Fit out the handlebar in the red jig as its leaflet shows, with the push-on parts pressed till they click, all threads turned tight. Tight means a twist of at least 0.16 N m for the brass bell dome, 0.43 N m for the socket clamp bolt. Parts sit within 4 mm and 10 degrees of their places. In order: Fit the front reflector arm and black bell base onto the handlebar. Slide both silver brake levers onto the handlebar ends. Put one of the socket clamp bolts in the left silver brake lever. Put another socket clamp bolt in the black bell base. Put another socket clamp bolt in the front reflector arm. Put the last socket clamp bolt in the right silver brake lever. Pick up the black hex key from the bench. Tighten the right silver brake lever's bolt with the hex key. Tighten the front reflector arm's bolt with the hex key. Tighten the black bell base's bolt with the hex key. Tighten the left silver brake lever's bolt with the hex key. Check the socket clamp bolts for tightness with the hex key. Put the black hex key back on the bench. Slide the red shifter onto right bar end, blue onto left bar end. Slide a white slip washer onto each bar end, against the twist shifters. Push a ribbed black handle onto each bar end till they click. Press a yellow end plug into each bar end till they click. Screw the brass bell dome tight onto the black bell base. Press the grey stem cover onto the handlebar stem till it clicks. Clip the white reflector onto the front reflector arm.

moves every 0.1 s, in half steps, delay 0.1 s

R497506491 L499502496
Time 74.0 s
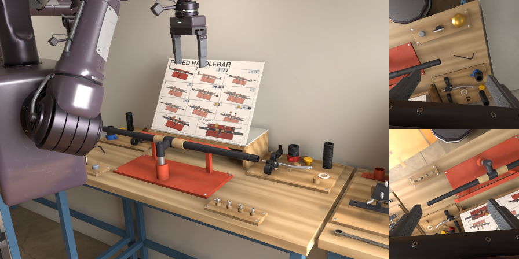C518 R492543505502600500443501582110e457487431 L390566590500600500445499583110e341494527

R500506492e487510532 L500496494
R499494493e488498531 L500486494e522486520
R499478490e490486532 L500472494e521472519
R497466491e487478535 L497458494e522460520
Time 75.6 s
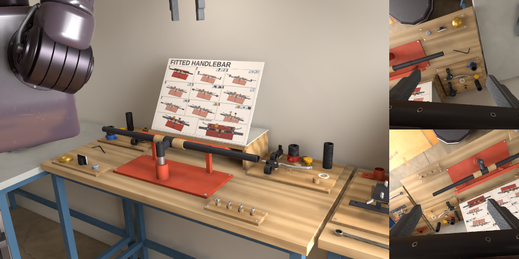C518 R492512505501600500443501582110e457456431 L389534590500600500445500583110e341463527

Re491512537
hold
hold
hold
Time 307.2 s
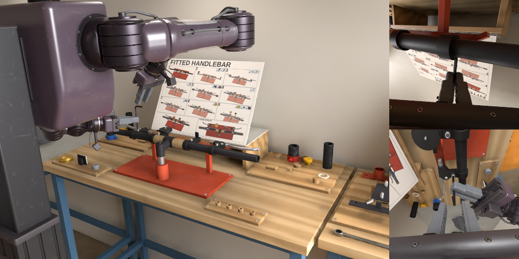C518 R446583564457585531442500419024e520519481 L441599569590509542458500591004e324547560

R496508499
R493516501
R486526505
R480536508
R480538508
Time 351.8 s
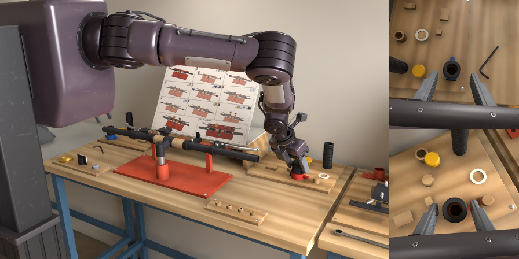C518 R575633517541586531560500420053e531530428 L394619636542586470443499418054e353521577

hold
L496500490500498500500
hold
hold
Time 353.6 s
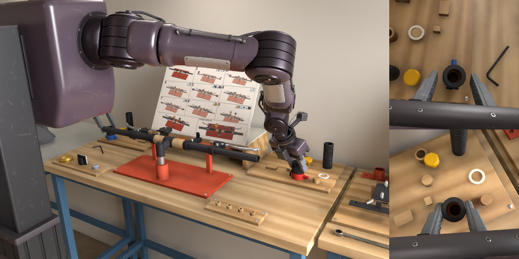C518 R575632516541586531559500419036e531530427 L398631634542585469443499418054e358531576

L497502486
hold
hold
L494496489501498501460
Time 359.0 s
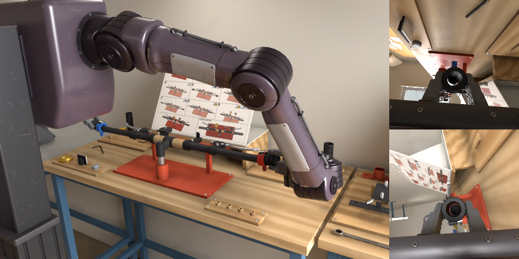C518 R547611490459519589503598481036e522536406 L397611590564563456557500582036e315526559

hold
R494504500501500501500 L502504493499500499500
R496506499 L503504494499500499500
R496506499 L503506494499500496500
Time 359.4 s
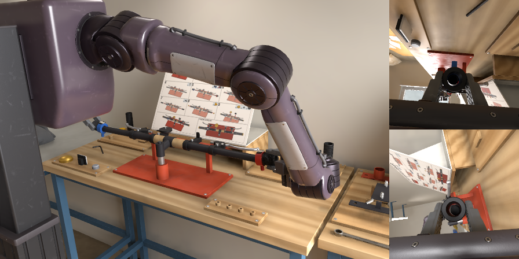C518 R545611491459519589503598481036e522536406 L398612590565563456556500583036e315526559

R496504499501502501500 L500506494497500494500
R496506499503502503500 L499506496494500494500
R497506500504500504500 L499506496493500490500
R496506501504500507500 L501506496493500490500
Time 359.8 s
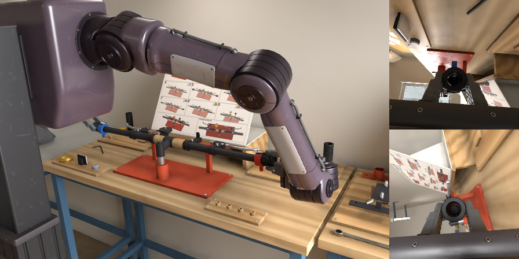C518 R545612491459516590500599483036e522540407 L399613589568558454556500583036e316528560

R496506501507500510500 L500504494494500491500
R494506500507500510500 L499502496497500494500
R496506499504502507500 L499502496
R497504497503502503500
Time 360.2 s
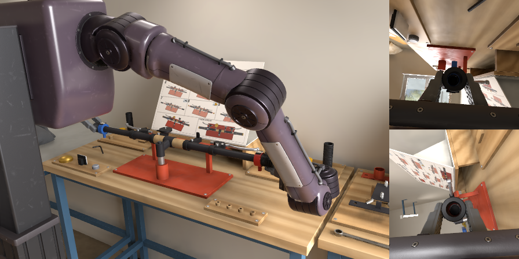C518 R544612491457508590493599488036e519549408 L399613589571552452556499583036e317529560

R497504497501502501500
hold
hold
R491502503 L506502492
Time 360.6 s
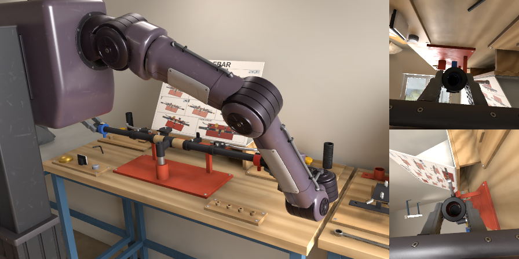C518 R544613491458507591492599489036e519550408 L399613589571552452556499583036e317529560

R481502510 L516502485
R466502522 L533502474
R452502531 L547500465
R442502537 L557500458
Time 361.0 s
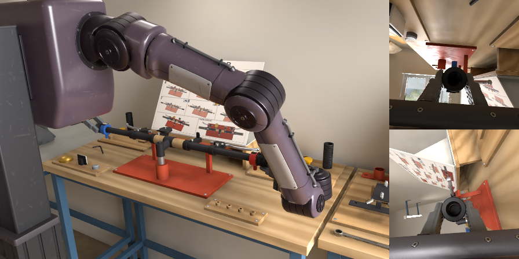C518 R539613495458507591492599489036e521544408 L405613585571552452556499583036e317530560

R434502542 L563502456
R433502543 L563502456
R437502539 L557500458
R447502532 L549500464
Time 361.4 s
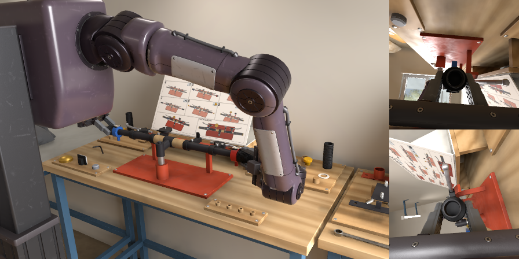C518 R525613504459507591492599489036e523539408 L418613576571552452556499583036e318532561

R457502525 L539502471
R470502518 L527500479
R479502512 L519500485
R483502508e507514524 L513502487
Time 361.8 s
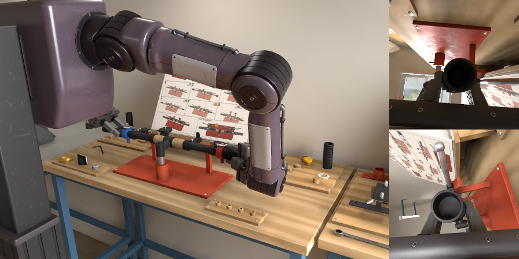C518 R517613510458507591492599489036e523538409 L426613571571552452556499583036e320534562

R483502508 L511502489
R484502510 L510500490
R481502510 L516500485
R479502512 L520502483
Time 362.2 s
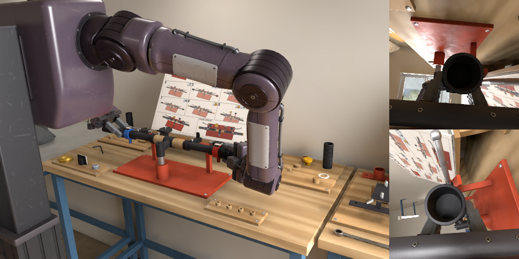C518 R516613511459507591492599489036e524538409 L428613570570553452556500583036e320535562

R477502514 L521502482
R477502514
hold
hold
R483502508 L516500487
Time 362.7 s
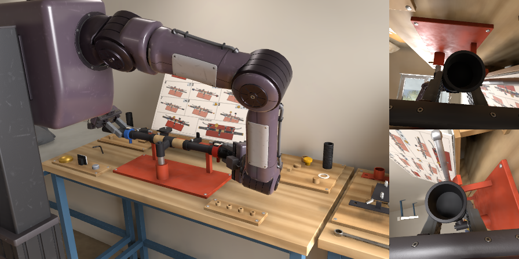C518 R515613511459508591493599488036e524538409 L428613569570553453556500583036e321535562

R489502506 L510500490
R493502501 L504500493
R497502500501498501512 L501500496500500497512
hold
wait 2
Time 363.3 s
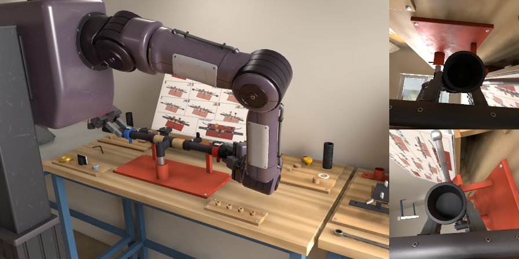C518 R515613511459507591493599489036e523538409 L428613569570553452556500583036e320535562

L500502497
hold
R497500494
hold
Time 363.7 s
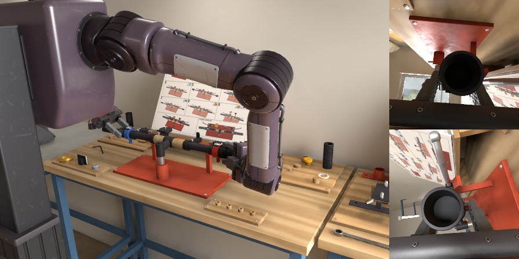C518 R515613512458507591492599489048e524539410 L429613569571552452556499583048e320535562

hold
hold
hold
hold
hold
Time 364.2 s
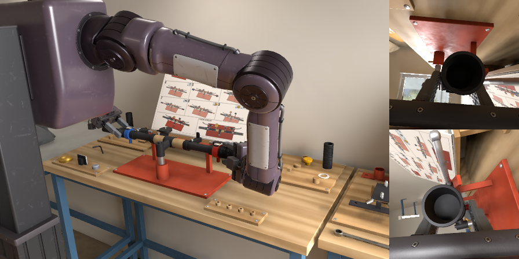C518 R515613511458507591492599489048e523539409 L428613569571552452556499583048e320535562

R502500487 L490496501
R509500475 L480488508
R519498454 L464478518
R526492435 L452468528
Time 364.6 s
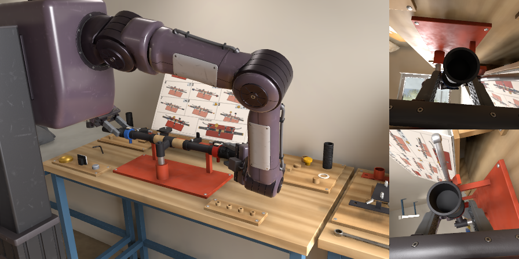C518 R517612508458507591492599489048e523538409 L426611571571552452556499583048e319534561

R529476427 L442458535
R531460431497500500500 L439456537500502500500
R533452451487498498500 L450466540507510507500
R534454475479498495500 L470480543517520514500
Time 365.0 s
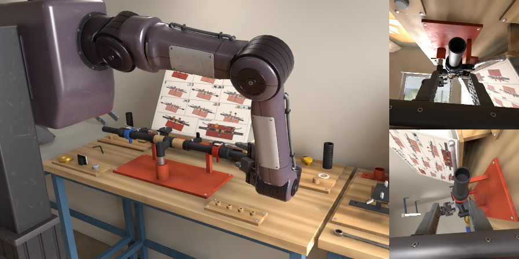C518 R525604492458511590493599484048e521527400 L413602581569555452558498581048e314528558

R531474500469500494500 L491492539522526517500e580492562
R528496520462500492500 L504500535527528519500
R527504524458498491500 L508504534528530520500
R528506526452498491500 L508506534528532523500
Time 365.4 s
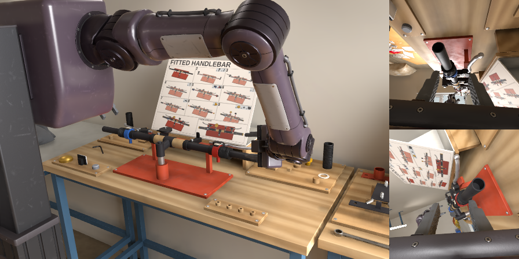C518 R532601496459537584497591459048e517515395 L412601590550572452574493567048e325525567

R531506526448498489500 L508504537531534523500e615468555
R531506526446498488500 L508502540532534524500e620452548
R532506524445500489500 L507502544535532524500e616450538
R532506524445500489500 L507504544534532523500e616462530
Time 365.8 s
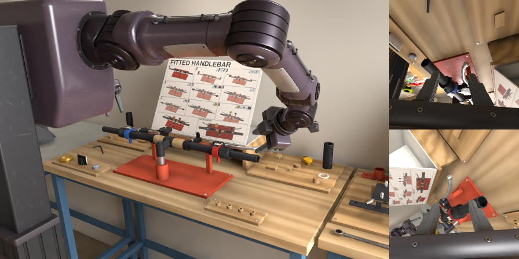C518 R540602502463569562504568427048e520519399 L415601600525589462589494545048e341515574

R531502523446498491500 L505506542532532522496
R522500520455498491500 L505510534531526515500
R514500517465498492500 L503512525527520507500
R510502513469500494500 L498512518523518506500
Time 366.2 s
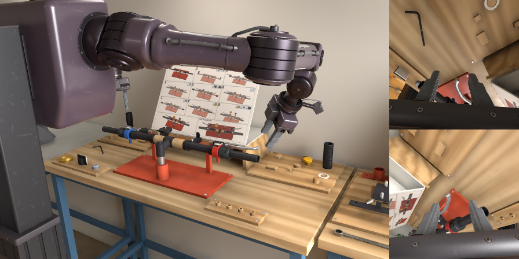C518 R547602507467587536508540409048e528529416 L417603609509598480597496524044e351510576

R507502513469500494500e528498629 L501512518521516505500
R511504514469498494500e522468635 L503514520523516503500
R542508517469492477500e515456644 L507520533535524502500
R573518518468482459496e502458654 L512530550551536503500
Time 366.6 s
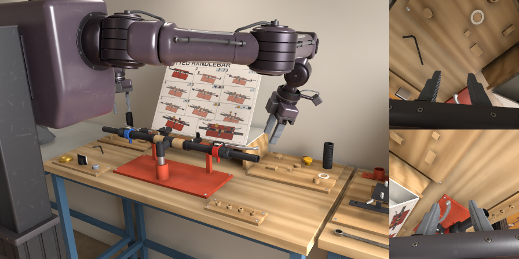C518 R553603511474596513513517402048e532524434 L419605615505600500600495508044e352509576

R590524512485470442500e497464600 L518538558558540502500
R595532505509462435500e500484525 L520542561559540501500e534534509
R589544497521458438500e500514483 L518548550547530499500e538544510
R586550494523458441500 L515556538528518500500e555552511
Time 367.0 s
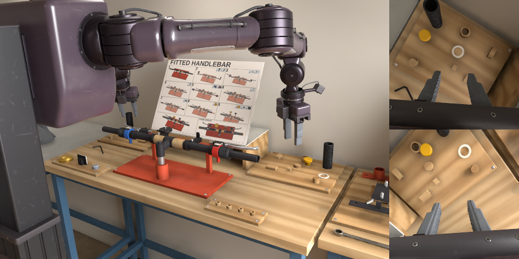C518 R573610513516598512542504409044e532519435 L424615628509592537598499479044e353513576

R576556495519466454500 L512554533514510500500e564548511
R565562498513478470500 L510550524
R547560499507490485500 L504538516501500499500
R530550496 L498524510
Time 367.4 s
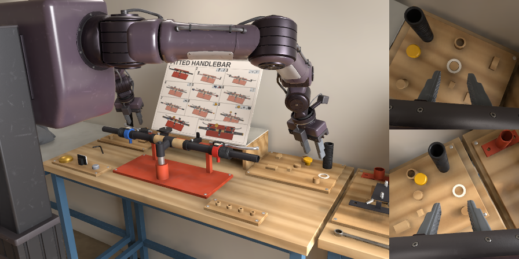C518 R588622513535590524558500418044e532524431 L427625634511590542597500475044e359519577

R516536493 L494510503
R507522493 L494502497
R501512496
hold
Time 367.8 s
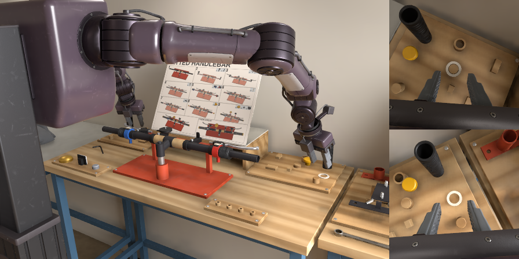C518 R592628513536590525558500418044e532527434 L428626635511590543597500475044e359520577

hold
R501510499 L494508500
R504520501 L496516504
R507532504500498500500 L496526510
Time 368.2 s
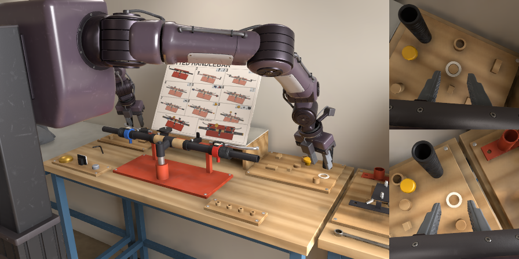C518 R592630513536590525558500418044e532528436 L428628635511590543597500475044e360521577

R510536507 L498532513
R506530503 L498532513e550548496
R503516500 L496526510e547550496
R499506496 L493518504
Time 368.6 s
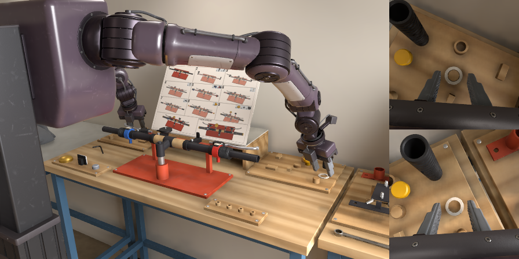C518 R595637515535590526558500419044e531531441 L428634639511590542597500475044e363526577

L496510501
hold
hold
L494502497
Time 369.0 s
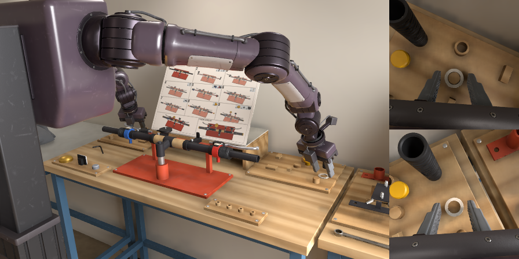C518 R595637515535590526558500419044e531532441 L428635639511590543597500475044e363527577

hold
R496500496
R497502497 L493504498
R497506497 L494508500
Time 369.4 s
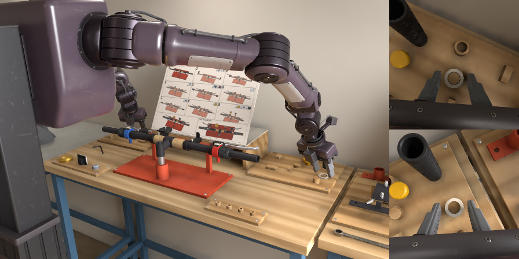C518 R595637515535590526558500419044e531532441 L428636639511590543597500475044e364528577

R500510497 L496510501
R500510497 L497510503
R497506497 L496506501
R496502496
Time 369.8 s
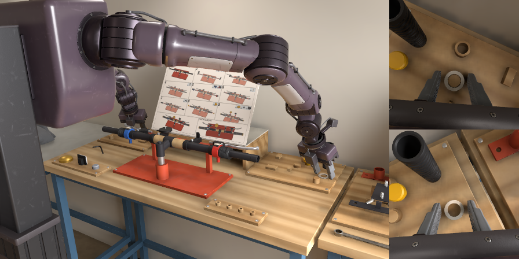C518 R596639516536590526558500419044e531533443 L429638640511590542597500475044e365529577

hold
R496502496500500500460 L494502497500500500460
R496502496500500500460 L494502497500500500460
R496502496500500500460 L494500497499500501460
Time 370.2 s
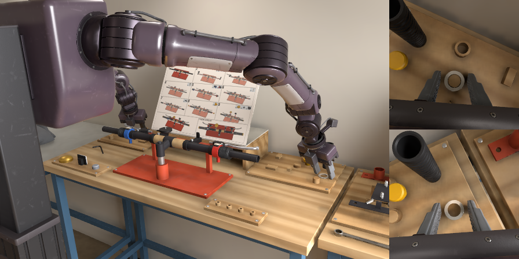C518 R596639516536590526558500419044e531533443 L429638640511590542597500475044e365529577

hold
R496502496500500500461
L494502497501500501466
hold
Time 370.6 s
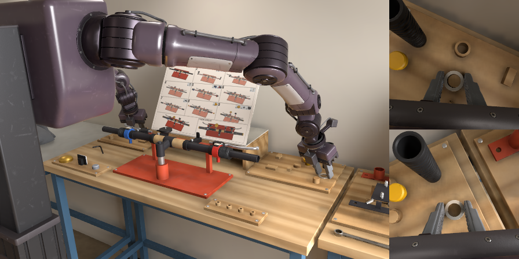C518 R596639516536590526558500419033e531533443 L429638640511590542597500475033e365529577

hold
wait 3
R496492496 L494490497
R496476496 L494476497
R497452494 L496452499
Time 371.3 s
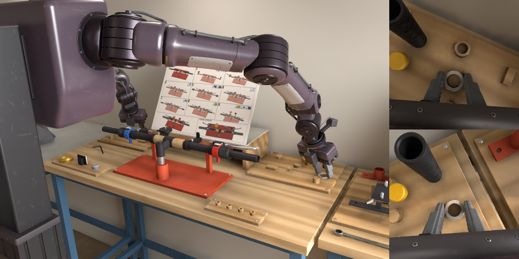C518 R596637516536590526558500419033e531532442 L429635640510590542597501475033e364528577

R494432491500502503500 L493434493499498499500
R483426486498508513500 L485428484489492494500
R468432478498518527500 L476436470475482491500
R444456468498530547500 L464460449458470485500
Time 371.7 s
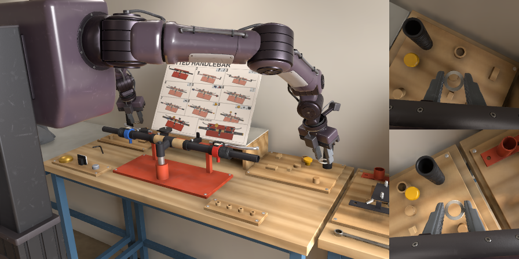C518 R593622514528593524553506415033e532525436 L427620637512593535598495482033e357520577

R423480458496542565500 L453484429439458478500
R409490452496550576500e498508578 L444496414430450474500
R399490451498554583500 L443494407424448471500
R395484452498554586500e493516585 L443490405421446468500
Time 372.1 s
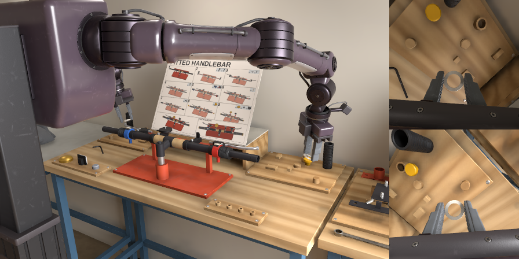C518 R579618506491598520518521404033e532524438 L418617623521598500596479517033e347521576

R387482456498552586500e493510579 L446486405420446469500e480530491
R397476461499552582500e496510562 L449484407421448471500
R409478461498550578500e495514538 L453482415427450471500
R413486459498544566500e496526507 L460490419437456475500
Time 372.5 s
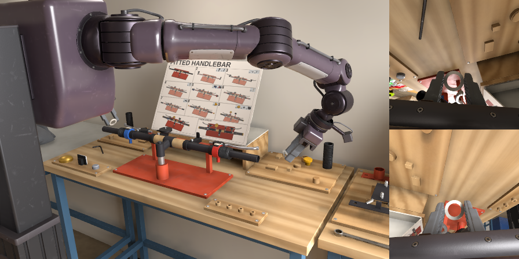C518 R557613498442573535462514409033e532524438 L406613603553574460571486569033e328528568

R418492465498534552500e495528486 L470496423449466480500
R428504472498522535500e495524483 L484502435468478487500
R441512482500510520500e494522491 L495510446485488493500
R459512490e498520507 L500510463493496496500
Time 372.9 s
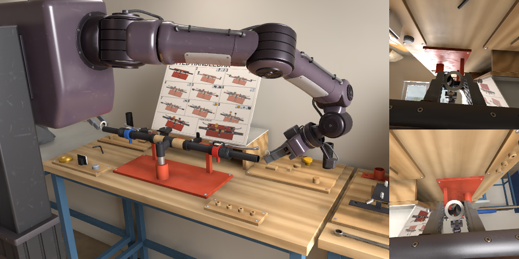C518 R543612493431556546444500417033e530527425 L402612589568557454557499582033e317530560

R475508494e500516523 L500510477
R486504497500502500500e502512531
R492502497
hold
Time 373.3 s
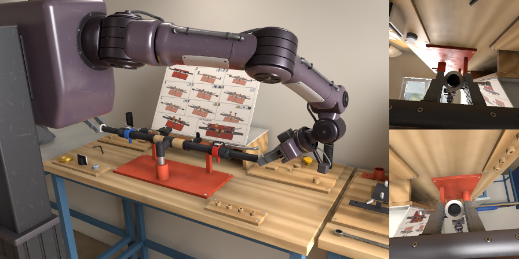C518 R541613492431556547444500417033e530528422 L403613587568556453557500582033e316530559

hold
hold
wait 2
R494500500
hold
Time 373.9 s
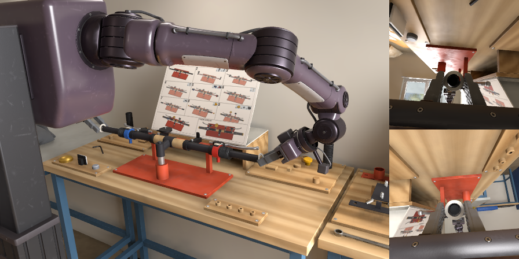C518 R541613492431556547444500417033e530528422 L403613587568556453557500582033e316530559

hold
hold
R490502498 L500500494
R489502500 L503500492
R486502500 L504502490
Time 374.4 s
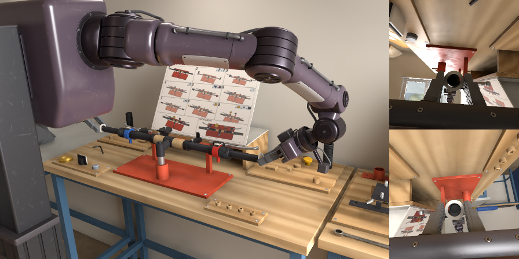C518 R541613493431556547444500417033e530528422 L403613587568556453557500582033e316530559

R484500501 L506502492
R487502501 L504502493
R490504498501500501500 L502504493
R492506500 L502504493499498499500
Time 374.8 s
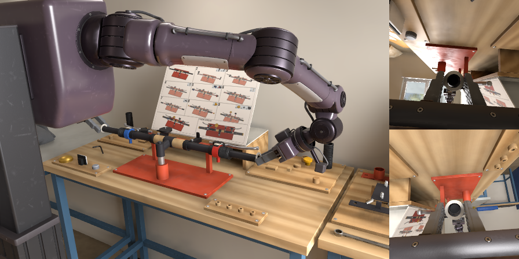C518 R539613493431556547444500417033e529528421 L404613586568556453557500582033e316530559

R490506501501500501500 L503506494497498497500
R489506500503500503500 L504506493499500496500
R490506498501500504500 L503506494
R493504498503500506500 L500504494497500494500
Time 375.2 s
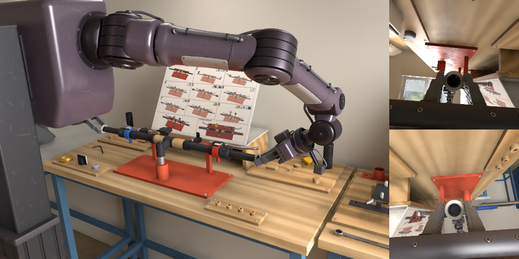C518 R539614494430554548444500417033e530529422 L405614585570554453556500583033e316531559

R492504500504500507500 L502504493494500491500
R490502498507500510500 L502504493494500491500
R490502498507500510500 L500502494494500491500
R490502498504500507500 L500502494494500491500
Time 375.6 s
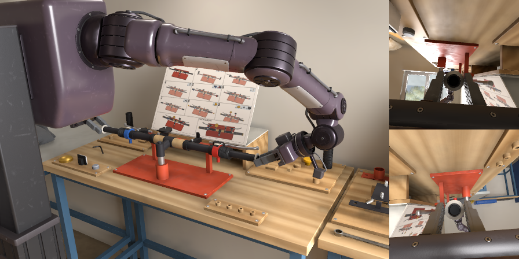C518 R538614494427547550444500417033e530531426 L405614585573548450556500583033e317533560

R492502500501500504500
L499502496499498499500
hold
L499502496
